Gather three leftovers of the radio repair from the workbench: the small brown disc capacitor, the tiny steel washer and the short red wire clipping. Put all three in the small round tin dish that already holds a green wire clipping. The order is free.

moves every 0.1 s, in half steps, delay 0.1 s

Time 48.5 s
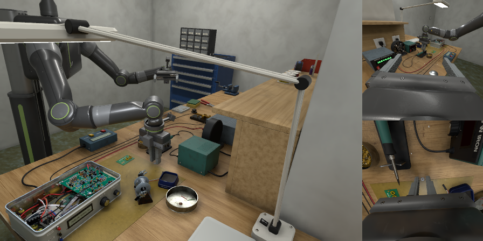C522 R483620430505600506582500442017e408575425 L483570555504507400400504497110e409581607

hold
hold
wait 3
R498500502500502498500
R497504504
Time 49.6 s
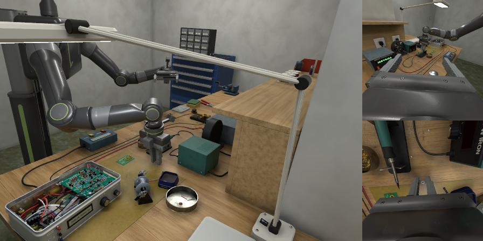C522 R484621431507599509581500442017e407576425 L483570555504507400400504497110e409581607

hold
R498500502500500500491
hold
hold
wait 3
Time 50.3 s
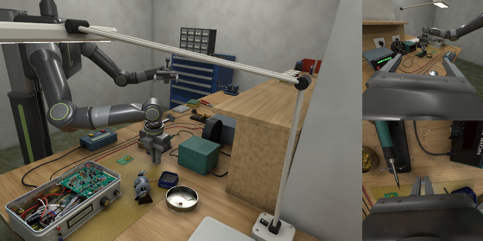C522 R483621431506599509581500442010e407576425 L483570555504507400400504497110e409581607

R498498500
R498492502500500500497
R494484497
R491474493
R488474488
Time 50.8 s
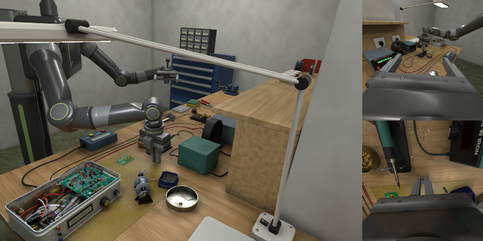C522 R483620431506599509581500442009e407575424 L483570555504507400400504497110e409581607

R490478488
R491484493
hold
hold
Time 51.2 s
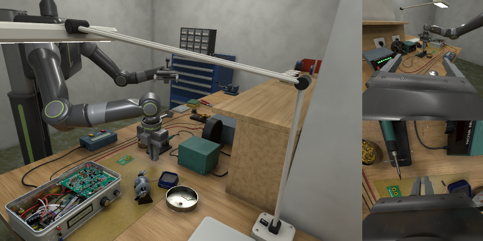C522 R481615428506599509581500442009e405573420 L483570555504507400400504497110e409581607

hold
R501482496500504498500
R506466489501510496500
R511466477501520494500
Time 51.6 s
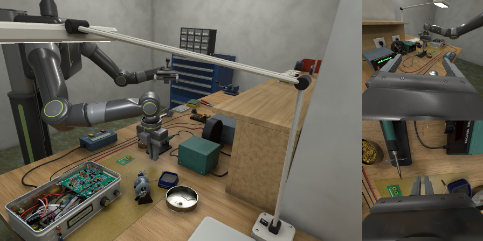C522 R482613427507599509580499440009e406571419 L483570555504507400400504497110e409581607

R517474468501528492500
R520484463501532490500
R520488463501534490500
R520492465503534490500
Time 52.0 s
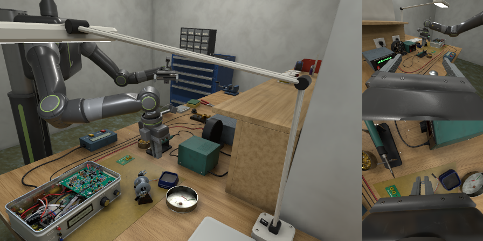C522 R486609420515599507565496424009e405566415 L483570555504507400400504497110e409581607

R520494465501534490500
R517496466501534490500
R517496468501534490500
R515496466501534490500
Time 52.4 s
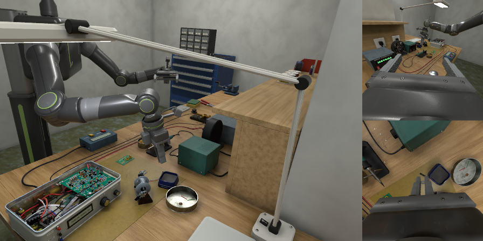C522 R491608413523597505545494411009e405565414 L483570555504507400400504497110e409581607

R515496466501534490500
R515496468501534490500
R517496468501532490500
R517498468501532490500
